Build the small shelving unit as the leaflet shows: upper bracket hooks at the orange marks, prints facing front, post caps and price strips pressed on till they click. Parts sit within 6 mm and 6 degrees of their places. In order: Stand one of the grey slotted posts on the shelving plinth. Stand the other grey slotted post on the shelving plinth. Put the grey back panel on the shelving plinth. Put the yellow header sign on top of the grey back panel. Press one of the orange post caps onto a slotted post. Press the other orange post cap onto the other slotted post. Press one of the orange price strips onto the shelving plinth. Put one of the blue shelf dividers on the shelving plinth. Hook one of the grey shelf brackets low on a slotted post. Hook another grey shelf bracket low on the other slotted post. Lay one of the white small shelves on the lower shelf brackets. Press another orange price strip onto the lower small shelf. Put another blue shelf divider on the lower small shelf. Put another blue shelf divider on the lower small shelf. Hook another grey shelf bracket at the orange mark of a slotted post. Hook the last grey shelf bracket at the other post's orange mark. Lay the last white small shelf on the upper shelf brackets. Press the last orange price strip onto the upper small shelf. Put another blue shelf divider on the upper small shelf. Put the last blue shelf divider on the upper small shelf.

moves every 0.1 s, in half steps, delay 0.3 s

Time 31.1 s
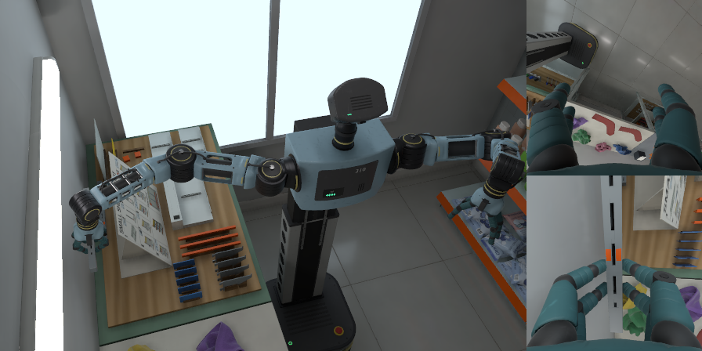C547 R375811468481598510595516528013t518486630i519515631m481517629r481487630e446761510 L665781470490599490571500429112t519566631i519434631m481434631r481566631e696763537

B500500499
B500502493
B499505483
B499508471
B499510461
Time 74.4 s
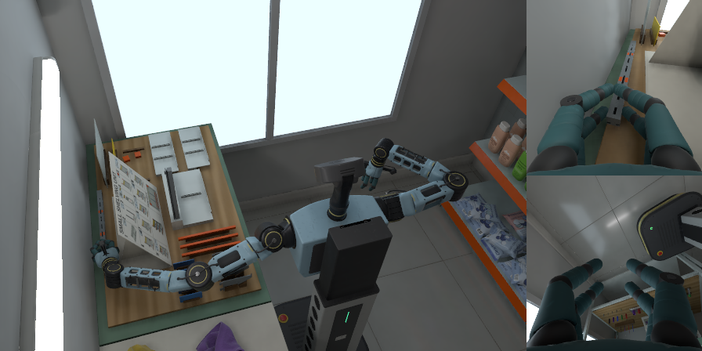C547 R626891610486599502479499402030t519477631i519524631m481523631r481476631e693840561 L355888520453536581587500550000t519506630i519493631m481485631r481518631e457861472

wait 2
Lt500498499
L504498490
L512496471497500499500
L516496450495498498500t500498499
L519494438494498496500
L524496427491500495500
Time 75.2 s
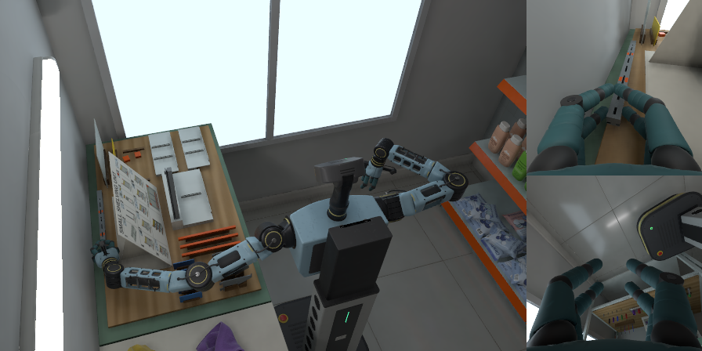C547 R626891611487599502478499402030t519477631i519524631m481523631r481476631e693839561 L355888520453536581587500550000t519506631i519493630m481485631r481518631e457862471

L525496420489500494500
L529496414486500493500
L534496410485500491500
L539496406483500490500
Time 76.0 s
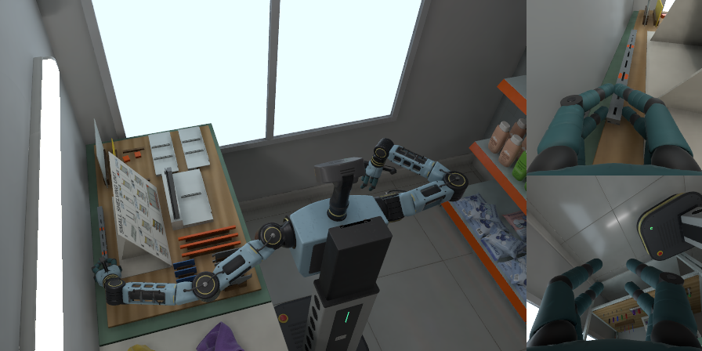C547 R626891610486599502478499402030t519477631i519524631m481523631r481476631e693840561 L363888496455548576586500551000t519506631i519493630m481485631r481518631e464859460

L544498408482500488500e523470471
L542498409483500490500
L541498411483500490500
L538498415483500490500
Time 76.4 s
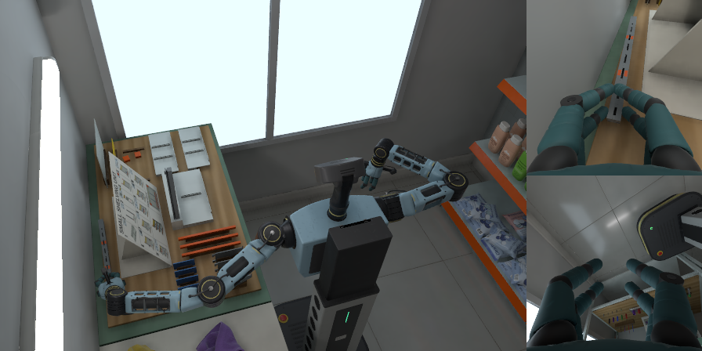C547 R626891610486599502479499402030t519477631i519524631m481523631r481476631e693840561 L370888481459559570586500551000t519506631i519493630m481485631r481518631e468856454

L535500427485500491500
L527498445488500492500
L517498467
hold
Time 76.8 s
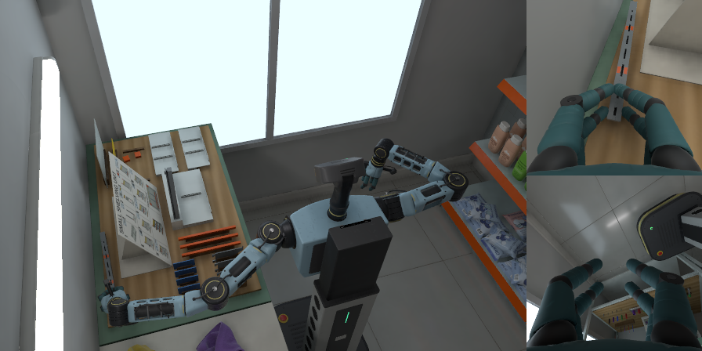C547 R626891610486599502479499402030t519477631i519524631m481523631r481476631e693839561 L376889466462567563586500551000t519506631i519493630m481485631r481518631e471852450

hold
hold
hold
Lt500499500i500502499r500496499
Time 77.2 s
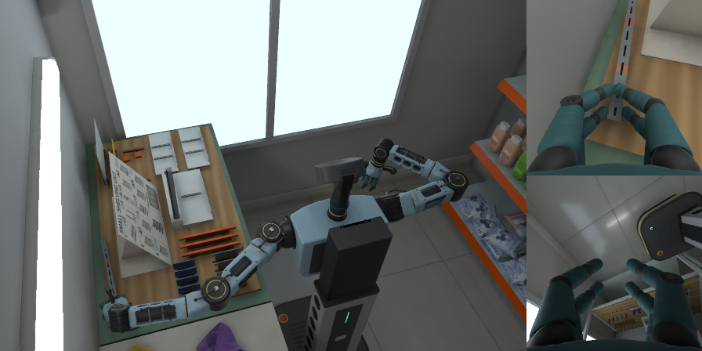C547 R626891610486599502478499402030t519477631i519524631m481523631r481476631e693839561 L379889459464572560586500551000t519506631i519493630m481485631r481518631e472850449

Lt500506500i500495500m500499499r500500499
Lt500514500i500487500m500494500r500504500
Lt500516500i500484500m500492500r500505500
Li500487501r500505501
hold
L502500499
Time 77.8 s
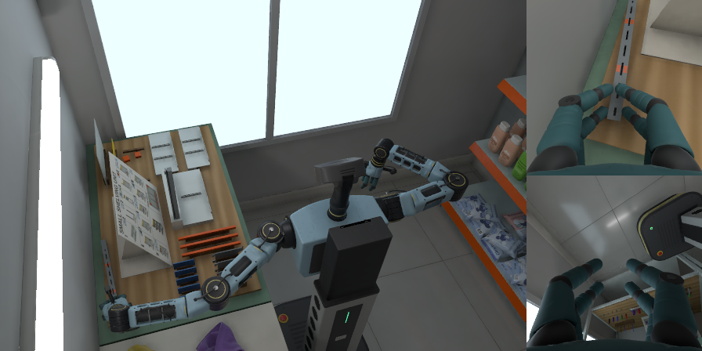C547 R626891610486599502479499402030t519477631i519524631m481523631r481476631e693839561 L379889459465572560586500551006t519511631i519489630m481483631r481519630e472850449

Lt500501500i500499500
L502492499
L502476499
L503458501
L501440502
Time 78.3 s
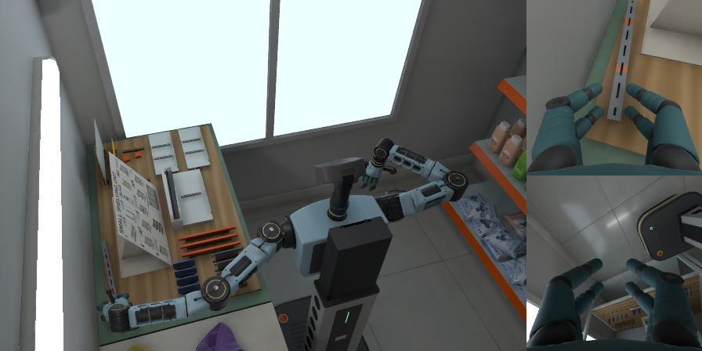C547 R626891610486599502479499402030t519477631i519524631m481523631r481476631e693839561 L380889459465572560586500551030t519523631i519477631m481477631r481524631e472850449

L501434502
L500440500
L500456500
hold
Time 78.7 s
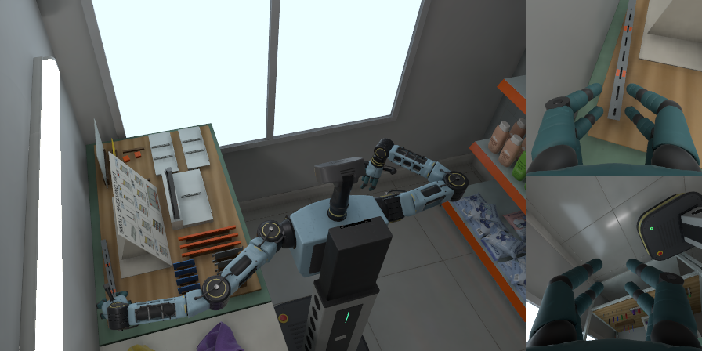C547 R626891610486599502478500402030t519477631i519524631m481523631r481476631e693839561 L380883459465572560586500551031t519523631i519477631m481476631r481524631e472847449

L501488502
hold
hold
hold
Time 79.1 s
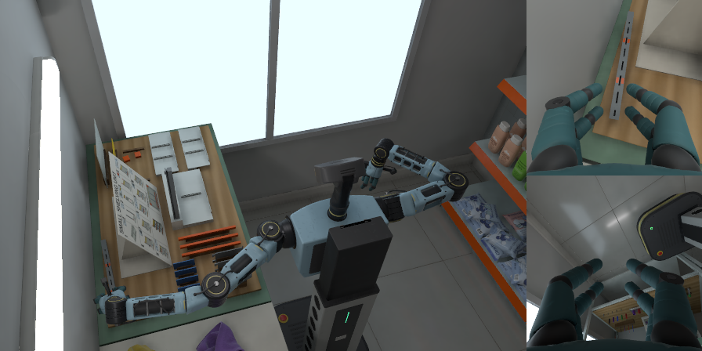C547 R626891610486599502479499402030t519477631i519524631m481523631r481476631e693839561 L379876459465572560586500551031t519523631i519477631m481476631r481524631e471844449

hold
hold
hold
L503500501
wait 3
L503500503495508504500
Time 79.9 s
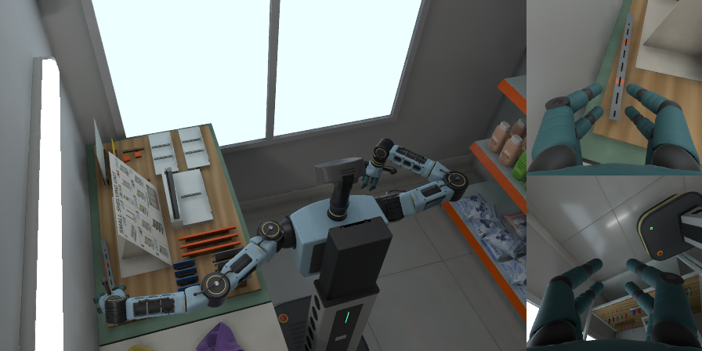C547 R626891610486599502478499402030t519477631i519524631m481523631r481476631e693839561 L379875459465572560586500551031t519523631i519477631m481476631r481524631e471844449

L506500504493516509500
L509502507488526514500
L513502510486532519500
L515502511482538520500
L515502511481540523500
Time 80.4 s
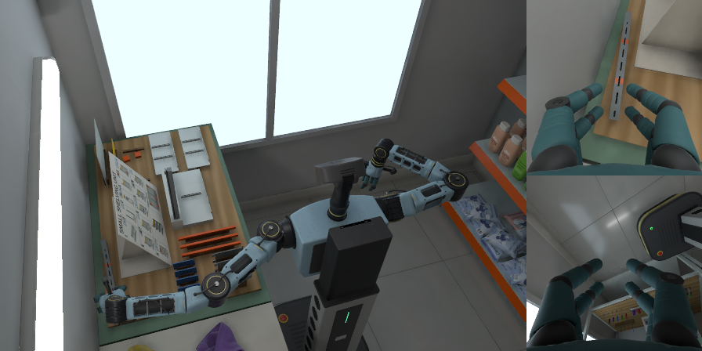C547 R626891610486599502479499402030t519477631i519524631m481523631r481476631e693839561 L380875459465572560588502548031t519523631i519477631m481476631r481524631e471844449

L517502510480542524500
L517502510481542523500e508494492
L518502512481540523500
L516502513481540523500
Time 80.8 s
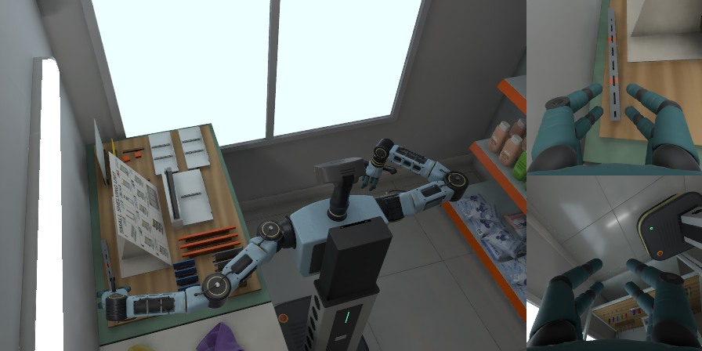C547 R626891610486599502478499402030t519477631i519524631m481523631r481476631e693839561 L382876461469574559594516529031t519523631i519477631m481476631r481524631e472844449

L516502513481540523500
L515502511481542521500
L515502511481542521500
L515502511480542524500
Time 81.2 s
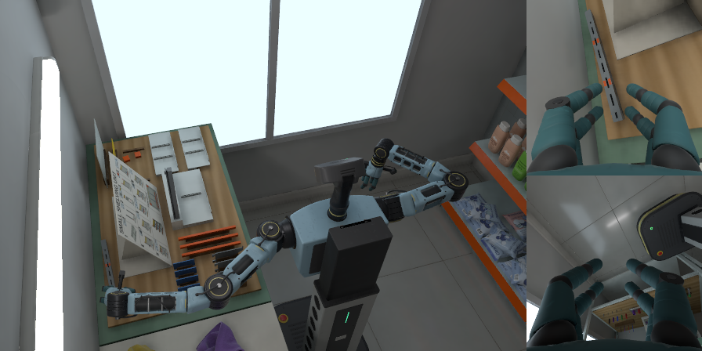C547 R626891610486599502479499402030t519477631i519524631m481523631r481476631e693840561 L384877463472577558595531504031t519523631i519477631m481476631r481524631e474844447

L516502513480540524500
L518502512481540523500
L518502512481540523500
L518504512481542523500
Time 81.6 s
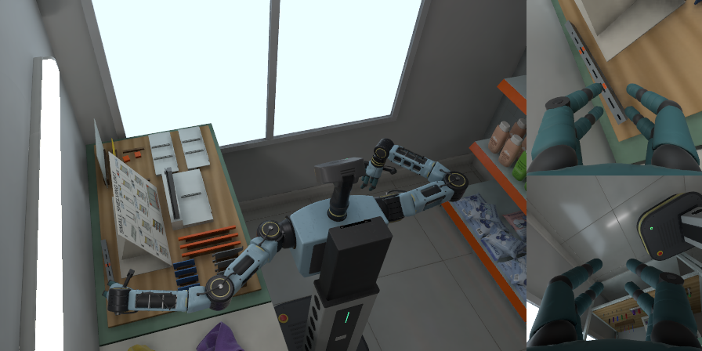C547 R626891610486599502479499402030t519477631i519524631m481523631r481476631e693840561 L387877465476580555588542478031t519523631i519477631m481476631r481524631e475844446

L515504511481542521500
L515502511481542521500
L514502512481542521500
L512502512483542522500
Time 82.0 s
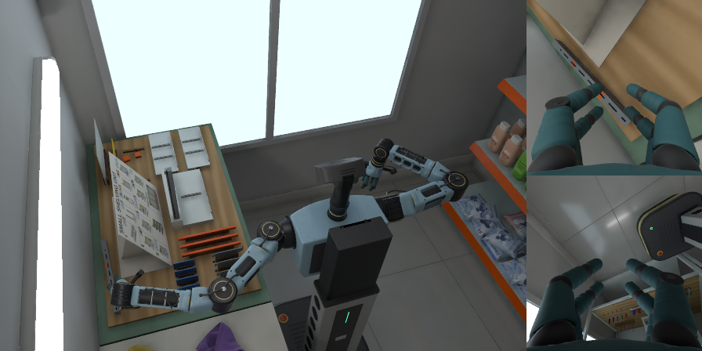C547 R626891610486599502478499402030t519477631i519524631m481523631r481476631e693840561 L389878467477583551574549454031t519523631i519477631m481476631r481524631e477844445

L508504510482542520500
L505504507482542520500
L500504506484544520500
L498502505484544520500
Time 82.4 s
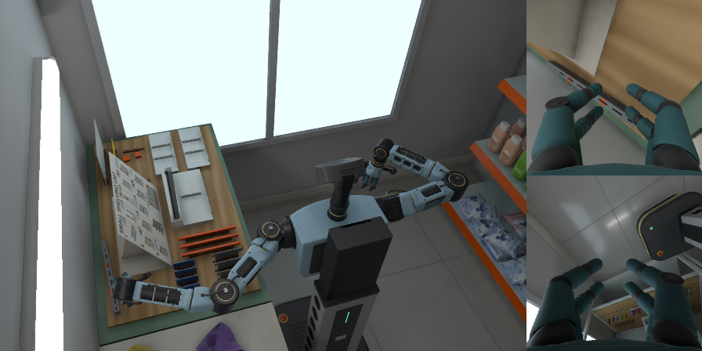C547 R626891610486599502479499402030t519477631i519524631m481523631r481476631e693840561 L392879468479585547555551433031t519523631i519477631m481476631r481524631e479845444

L493502505485544517500
L489502505485546517500
L486504504485546515500
L484504502486546514500
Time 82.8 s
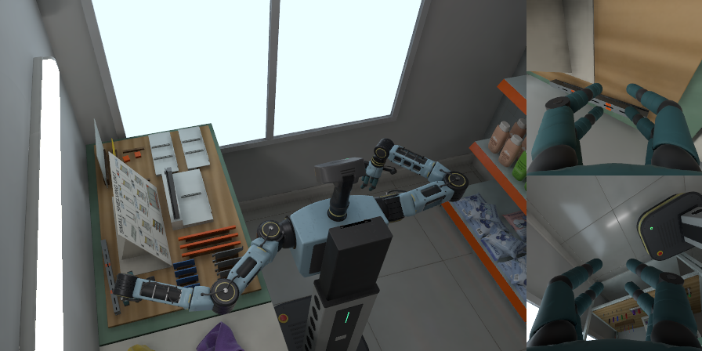C547 R626891610486599502479499402030t519477631i519524631m481523631r481476631e693840561 L392880469480587544530549418031t519523631i519477631m481476631r481524631e478845444

L482504503486546514500
L482502503486546514500
L481502501486546514500
L481502501486546514500
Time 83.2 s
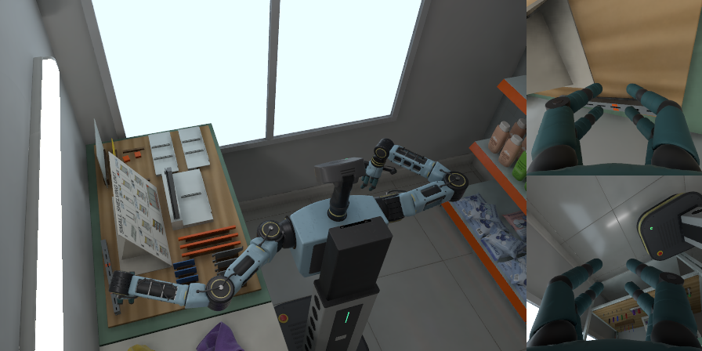C547 R626891610486599502478499402030t519477631i519524631m481523631r481476631e693840561 L390880470484589542504543410031t519523631i519477631m481476631r481524631e474844447

L481502501486546514500
L481504501486546514500
L479504502487546516500
L479502502487546516500
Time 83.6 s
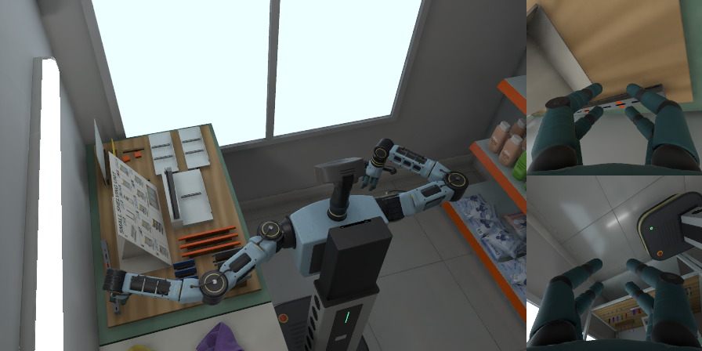C547 R626891610486599502479499402030t519477631i519524631m481523631r481476631e693840561 L387881470487591539476536410031t519523631i519477631m481476631r481524631e469843451

L481502501486546514500
L481502501485546515500
L481502501485546515500
L481502501486546514500
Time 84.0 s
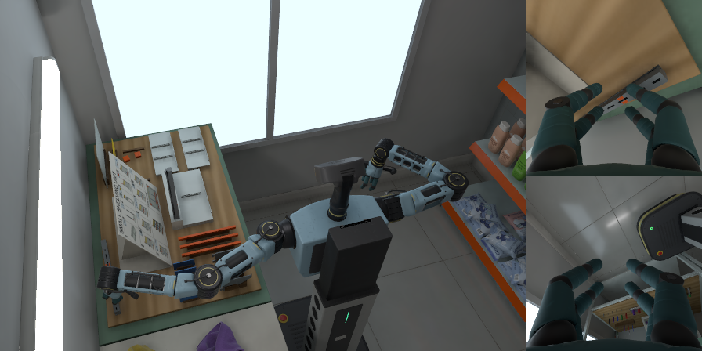C547 R626891610486599502478499402030t519477631i519524631m481523631r481476631e693840561 L383882470490593536450527417031t519524631i519477631m481476631r481524631e464842456

L481504501486546514500
L481504501486546514500
L481504501486546514500
L483502501486544514500
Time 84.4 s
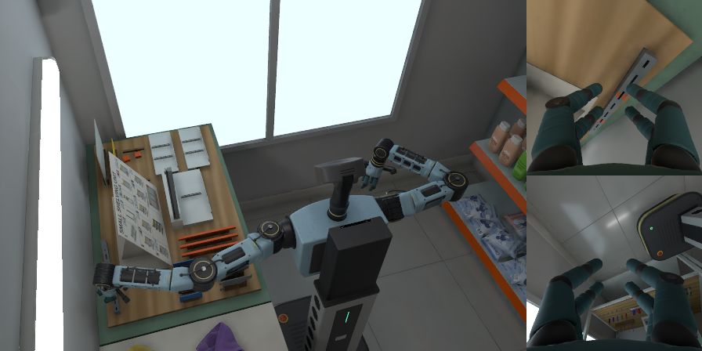C547 R626891610486599502478499402030t519477631i519524631m481523631r481476631e693840561 L379882470491595531426514434031t519524631i519477631m481476631r481524631e459840463

L486502502490536513500
L489500500491528510500
L494500500
L497498499497508503500
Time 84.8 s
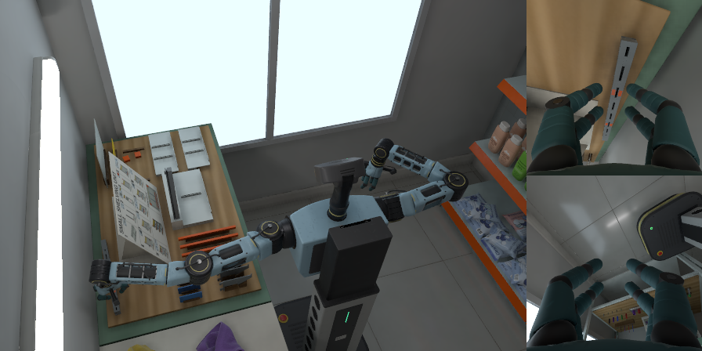C547 R626891610486599502478499402030t519477631i519524631m481523631r481476631e693840561 L377883471491596526412505452031t519524631i519477631m481476631r481524631e456840467

hold
L502498499
hold
hold
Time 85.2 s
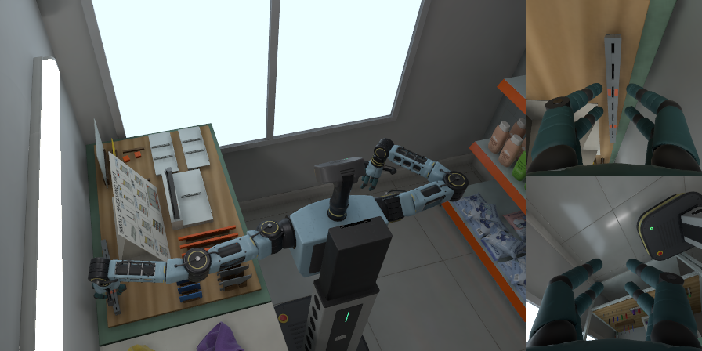C547 R626891610486599502478499402030t519477631i519524631m481523631r481476631e693840561 L375884471490597524407500463031t519524631i519477631m481476631r481524631e455839470

hold
L502512504
L501526508
L501538513
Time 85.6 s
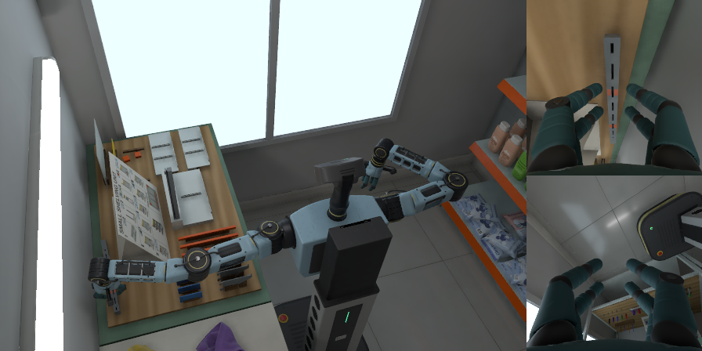C547 R626891610486599502479499402030t519477631i519524631m481523631r481476631e693840561 L375883471490597524407500464031t519523631i519477631m481476631r481524631e455839470

L502542514
L503542512
L502536510
L503522507
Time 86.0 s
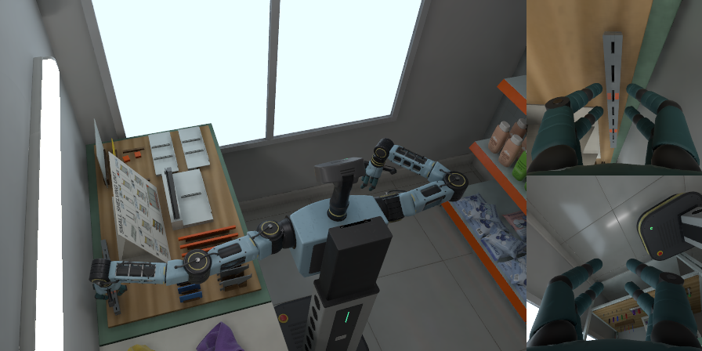C547 R626891610486599502479499402030t519477631i519524631m481523631r481476631e693840561 L375888472490597524407500464031t519523631i519477631m481476631r481524631e456841469

hold
L503502501
Lt500496500i500504500m500505500r500494500
Li500504500
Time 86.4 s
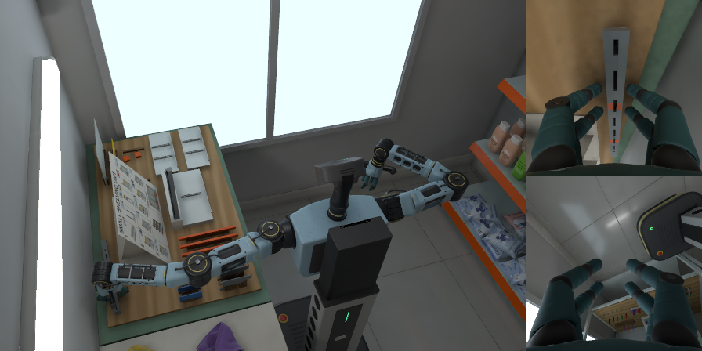C547 R626891610486599502479499402030t519477631i519524631m481523631r481476631e693840561 L375894474490597524407500464030t519523631i519477631m481476631r481524631e456843467

Lt500496500
L500502500500500500500t500496500i500504500m500505500r500494499
Lt500496500i500504500m500505500r500500499
Lt500496500i500504500
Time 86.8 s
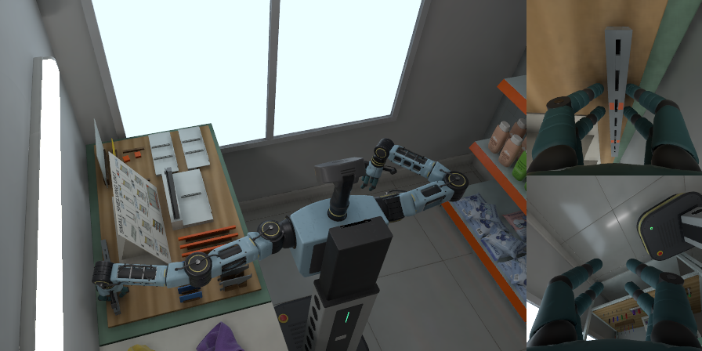C547 R626891610486599502479499402030t519477631i519524631m481523631r481476631e693840561 L375894474490597524407500464025t519520631i519479631m481480631r481520632e456843467

Lt500496500i500505500m500499500
Lt500501500m500499500
Lt500501500i500502500
Lt500489496i500516494m500518493r500484495
Lt500478489i500531483m500533482r500469484
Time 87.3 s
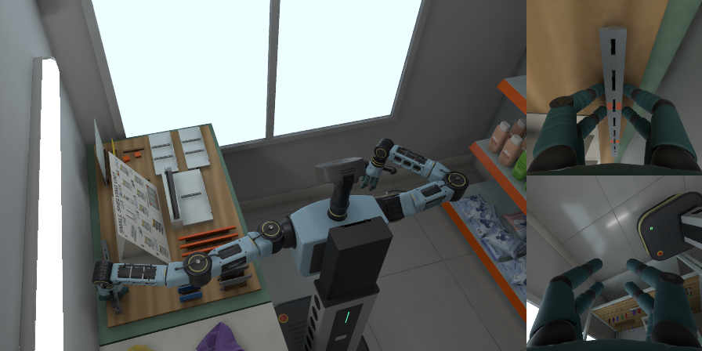C547 R626891610486599502479499402030t519477631i519524631m481523631r481476631e693840561 L375894474491597524407500464018t519516631i519482631m481483631r481519631e456843467

Lt500471483i500541472m500541471r500460474
Lt500472484m500540472
Lt500473485i500539473r500463475
L499496498
L499478498
L499458498t500476487i500537476m500537475r500466478
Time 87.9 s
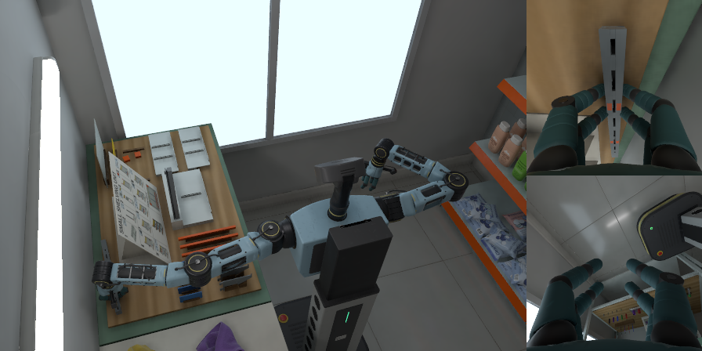C547 R626891610486599502478499402030t519477631i519524631m481523631r481476631e693840561 L375894474491597524407500464013t519514630i519485630m481485630r481515630e456843467

L502444499t500475486i500538475m500538474r500465477
L503444501t500480490i500532482m500532481r500471484
L503458501t500479489i500533480m500534479r500470482
L502476499t500476488i500536477m500537476r500466479
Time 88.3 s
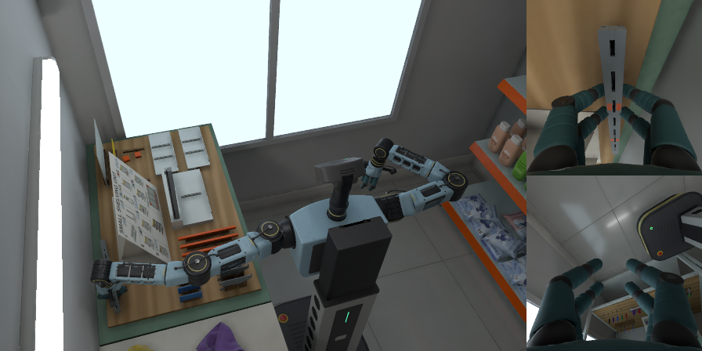C547 R625891610487599502478500402030t519477631i519524631m481523631r481476631e693840561 L375890474491597524407500464013t519514630i519485630m481485630r481515630e456842468

L502488499t500474486i500539473m500540472r500463475
hold
hold
hold
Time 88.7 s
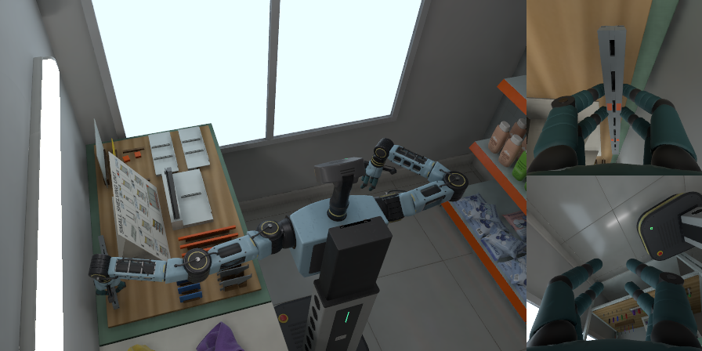C547 R626891610487599502478499402030t519477631i519524631m481523631r481476631e693840561 L375884474491597523407500464013t519514630i519485630m481485630r481515630e455840469

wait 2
R502496499 L502492499
R502488499e500488500 L504484498e500484500
R502478499e501476502 L504476498e500476500
R504468498e500466500 L502464499e500464500
R504458498e500462500 L502454499e500460500
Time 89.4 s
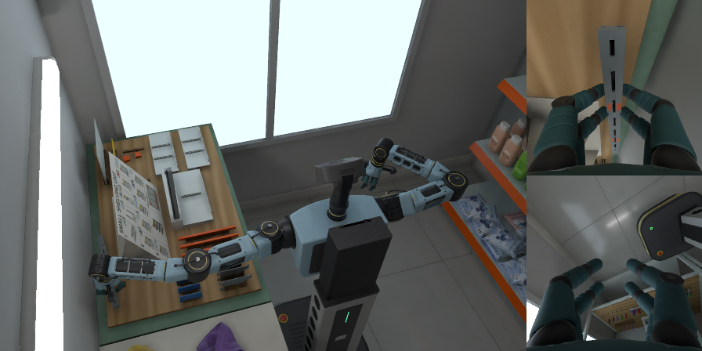C547 R626890610487599502479499402030t519477631i519524631m481523631r481476631e693840561 L375884474491597523407500464013t519514630i519485630m481486630r481515630e455840469

R502448499e500458500 L502444499e499454503
R502446499e501456502 L502442499e499450503
R503448501e500452500 L502444499e499450503
R504450500e500450500 L502446499e500450500
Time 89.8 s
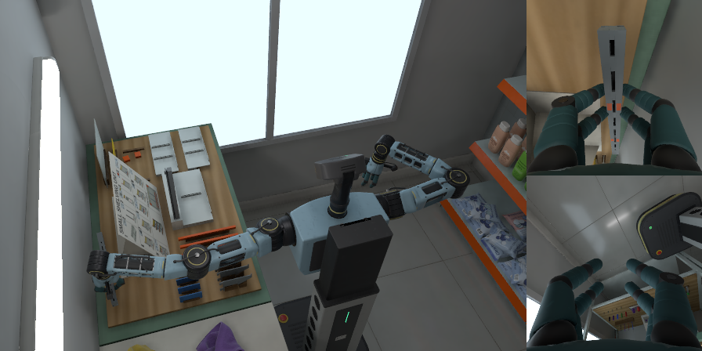C547 R626885610487599502478499402030t519477631i519524631m481523631r481476631e693835561 L375878474491597523407500464013t519514630i519485630m481486630r481515630e455835469

R504448498e500450500 L504444498e500450500
R504452498e500454500 L504450498e499454498
R502458499e500456500 L504454498e499458498
R502458499e500458500 L503456501503500501500e497458499
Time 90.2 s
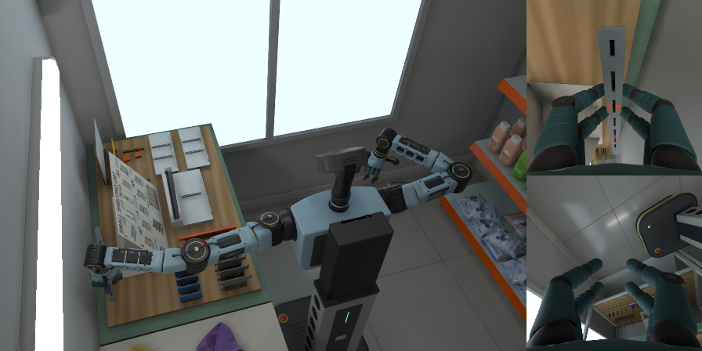C547 R626876610486599502479499402030t519477631i519524631m481523631r481476631e693828561 L375869474491597523407500464013t519514630i519485630m481486630r481515630e455827470

R502460499e500458500 L502456499e500458500
R502458499e500458500 L502452499e500456500
R504454498e500456500 L504450498e497456499
R504454500e500456500 L504452498e499456498
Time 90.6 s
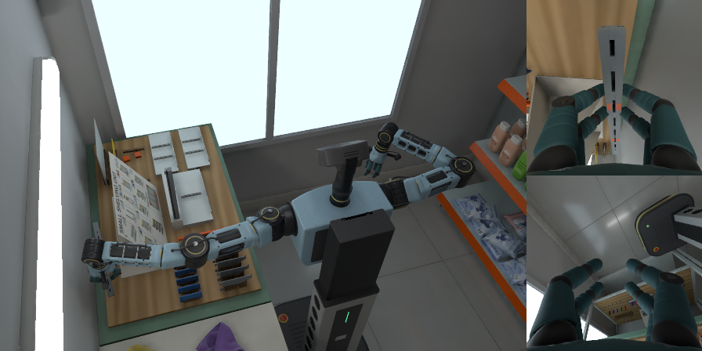C547 R625869610487599502478499402030t519477631i519524631m481523631r481476631e693820561 L375862474491597524407500464013t519514630i519485630m481486630r481515630e455820470

R504456500e500454500 L504454498e499456498
R502456499e500454500 L504452498e499456498
R502456499e500456500 L502452499e500454500
R502458499e500456500 L502452499e500456500
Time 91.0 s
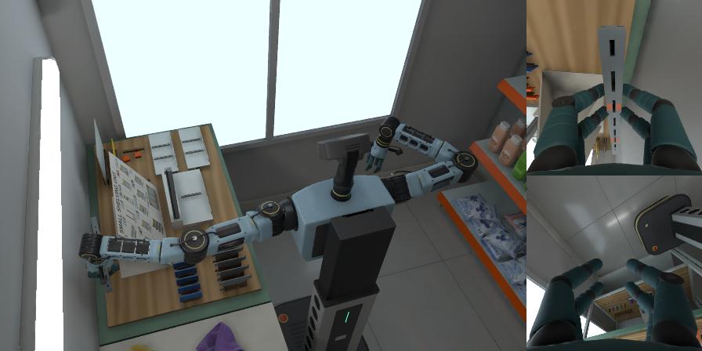C547 R626861610487599502478499402030t519477631i519524631m481523631r481476631e693813561 L375855474491597524407500464013t519514630i519485630m481486630r481515630e455812470

R504456498e500456500 L503452501e500454500
R504460498e502456499 L504456500e499458498
R504460498e500460500 L504456498e499460498
R504460498e500460500 L504456498e499460498
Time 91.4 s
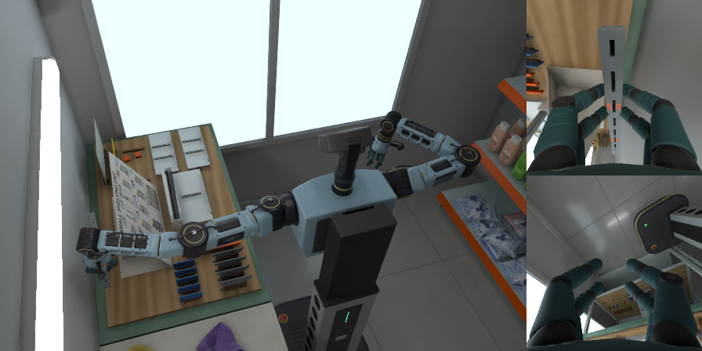C547 R625854610487599502478499402030t519477631i519524631m481523631r481476631e693806561 L375847474491597524407500464013t519514630i519485630m481486630r481515630e455805470

R503460501e500458500 L504456498e497460499
R503456501e501456502 L504454498e498458501
R503458501e501458502 L504454498e498458501
R504462498e500462500 L502458499e500460500
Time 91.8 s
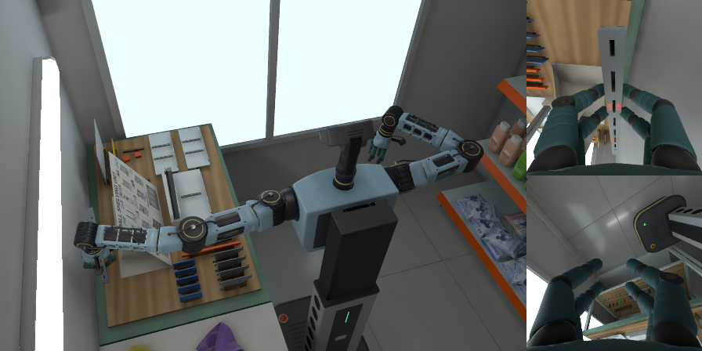C547 R626848610487599502478499402030t519477631i519524631m481523631r481476631e693799561 L375841474491597524407500464013t519514630i519485630m481486630r481515630e455798470

R504464498e500464500 L503460501e499462498
R504460498e502460499 L504456500e499460498
R504460498e500462500 L504456498e499460498
R504460498e500462500 L504456498e497462499
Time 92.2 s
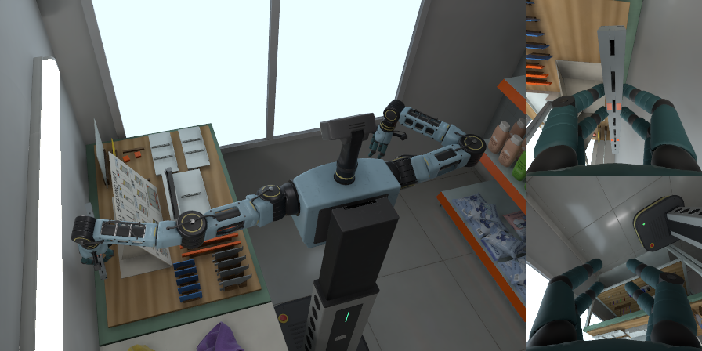C547 R625841610487599502478499402030t519477631i519524631m481523631r481476631e693792561 L375834474491597524407500464013t519514630i519485630m481486630r481515630e455792470

R504460498e500460500 L504456498e497460499
R502460499e500458500 L504456498e499458498
R502460499e500456500 L504456498e499458498
R504460498e501458502 L504456498e497460499
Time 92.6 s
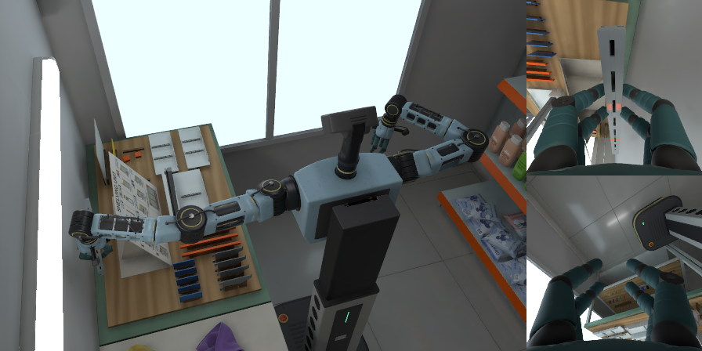C547 R626835610487599502478499402030t519477631i519524631m481523631r481476631e693786561 L375828474491597524407500464013t519514630i519485630m481486630r481515630e455785470

R504456498e503456501 L504452500e498458501
R504456500e503456501 L503454501e498456501
R504456500e500454500 L504452498e499454498
R504456500e500456500 L504452498e499454498
